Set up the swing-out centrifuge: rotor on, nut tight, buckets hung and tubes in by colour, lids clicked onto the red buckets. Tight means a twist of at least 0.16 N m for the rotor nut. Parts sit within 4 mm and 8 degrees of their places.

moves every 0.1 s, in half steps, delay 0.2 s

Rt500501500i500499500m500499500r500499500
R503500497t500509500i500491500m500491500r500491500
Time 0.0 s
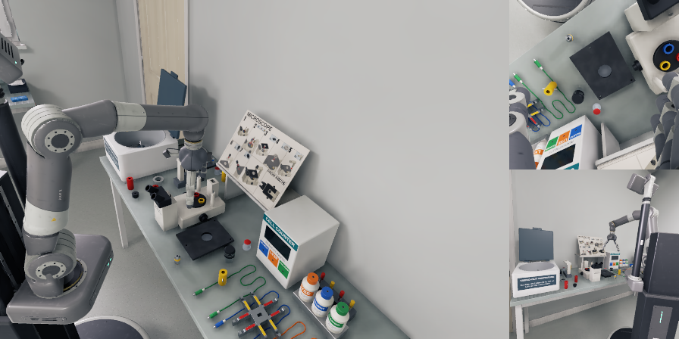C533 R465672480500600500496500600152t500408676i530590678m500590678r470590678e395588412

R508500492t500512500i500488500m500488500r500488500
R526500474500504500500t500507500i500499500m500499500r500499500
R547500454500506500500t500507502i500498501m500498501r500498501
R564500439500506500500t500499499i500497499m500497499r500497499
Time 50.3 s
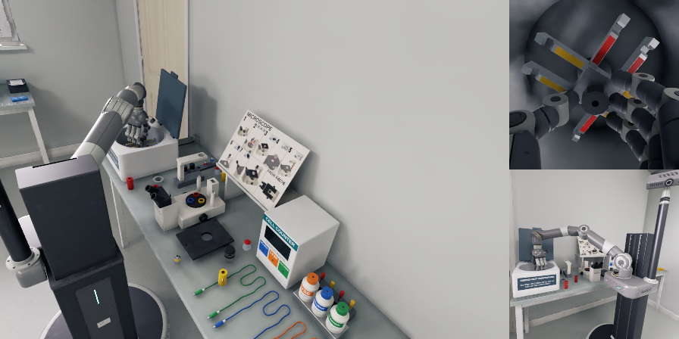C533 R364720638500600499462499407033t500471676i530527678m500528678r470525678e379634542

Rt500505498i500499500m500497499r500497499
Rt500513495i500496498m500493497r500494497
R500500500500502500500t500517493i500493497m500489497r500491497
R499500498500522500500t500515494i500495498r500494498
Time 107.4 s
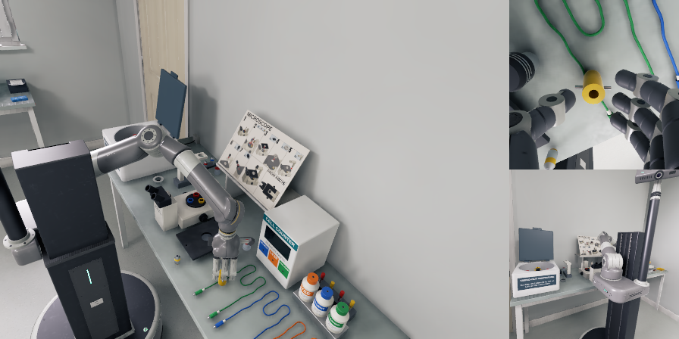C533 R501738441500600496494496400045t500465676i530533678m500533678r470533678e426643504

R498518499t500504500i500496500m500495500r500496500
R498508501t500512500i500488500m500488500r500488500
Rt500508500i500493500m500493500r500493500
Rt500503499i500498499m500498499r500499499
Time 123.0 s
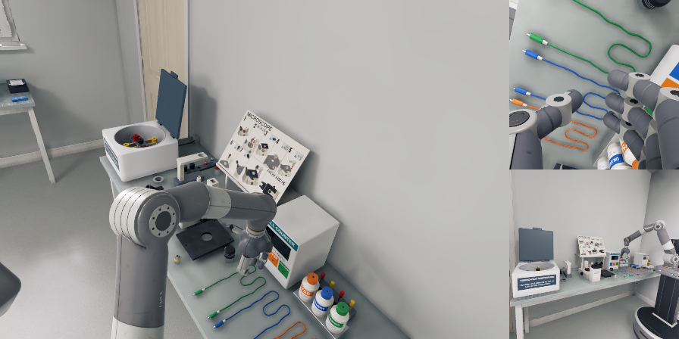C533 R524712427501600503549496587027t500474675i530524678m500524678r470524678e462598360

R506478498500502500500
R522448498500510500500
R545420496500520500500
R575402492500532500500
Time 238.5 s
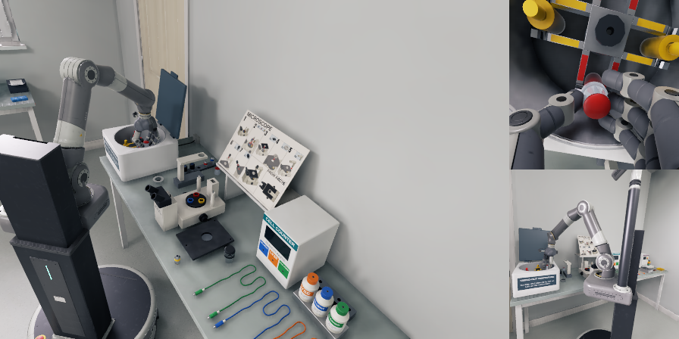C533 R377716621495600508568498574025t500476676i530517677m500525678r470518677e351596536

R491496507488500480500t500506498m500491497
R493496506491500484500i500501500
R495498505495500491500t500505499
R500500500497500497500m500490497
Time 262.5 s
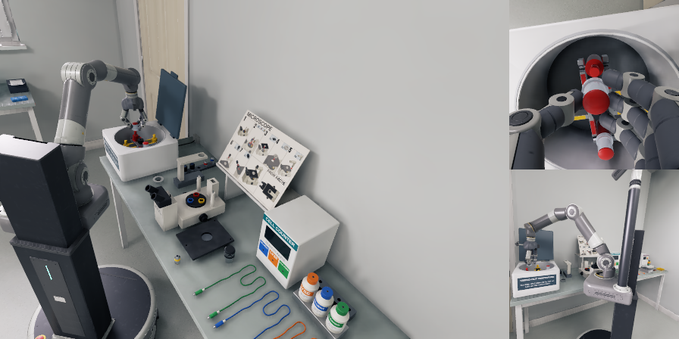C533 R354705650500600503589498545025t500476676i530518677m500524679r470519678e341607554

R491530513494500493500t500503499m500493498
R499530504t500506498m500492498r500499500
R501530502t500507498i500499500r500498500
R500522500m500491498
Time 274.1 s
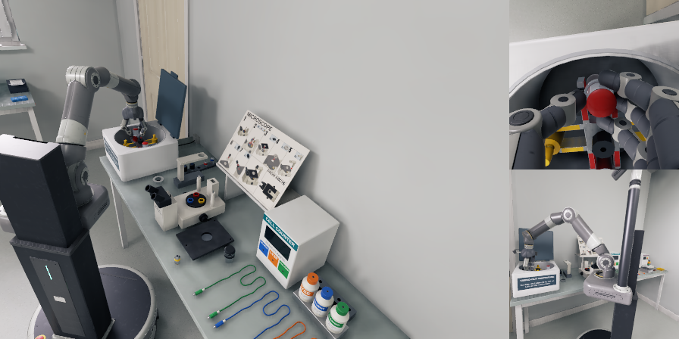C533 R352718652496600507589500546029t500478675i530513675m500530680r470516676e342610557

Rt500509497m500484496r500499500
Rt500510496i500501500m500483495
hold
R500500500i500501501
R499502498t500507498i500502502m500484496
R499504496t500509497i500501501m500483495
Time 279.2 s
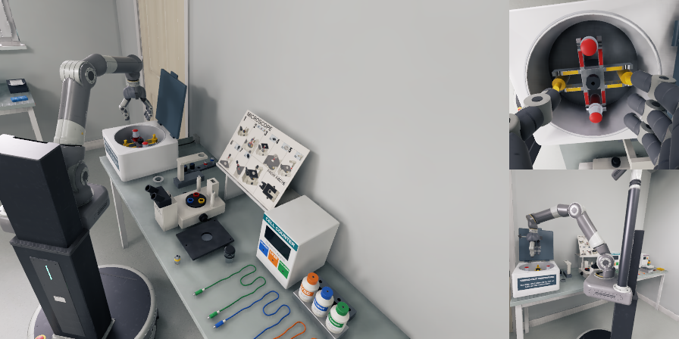C533 R360687644500600500588499547083t500446676i530552678m500552678r470552678e343603547

done
